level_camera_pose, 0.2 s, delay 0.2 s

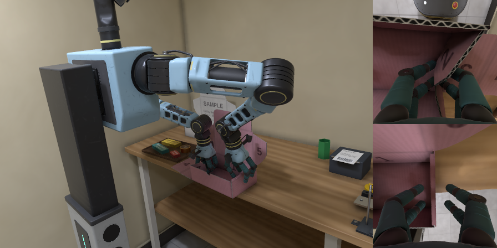R 156 536 986, 21 96 17, 65 -1 -76, 40, tips 19 -28 131, 19 28 131, -19 28 131, -19 -27 131. L 36 592 1145, 6 100 7, -70 -1 71, 0, tips 17 9 129, 19 -4 129, -19 -2 129, -19 11 130. Base. Camera 1410, -3 31 95, 100 10 0
R539634496521596517565499424040t500500500i500500500m500500500r500500500 L509648536506600507430499571000t500500500i500500500m500500500r500500500 B500500500

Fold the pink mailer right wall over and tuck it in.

R535627505519597517567500426040m500499500r500501500 L509650536505600507429499570000t502480490i500528481m500525482r500472483
